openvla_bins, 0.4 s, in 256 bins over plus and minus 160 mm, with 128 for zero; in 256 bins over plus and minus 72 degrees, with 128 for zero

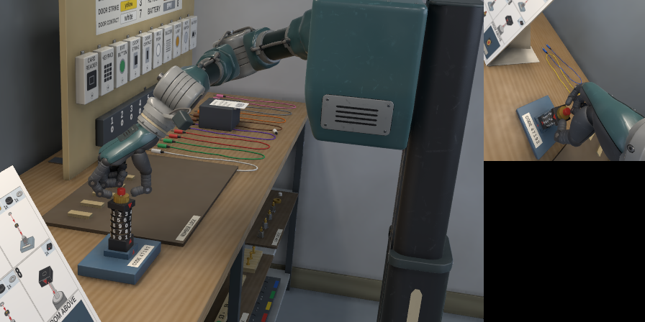R -219 69 1223, -7 95 31, -94 5 -34, 19, tips 16 23 106, 17 71 108, 6 43 74, -10 41 65, -22 40 58. Base. Camera 605, 6 -94 -32

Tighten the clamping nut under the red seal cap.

128 127 127 131 85 114 50 128 128 128 128 128 128 128 128 128 128 128 129 128 127 129 128 128 128
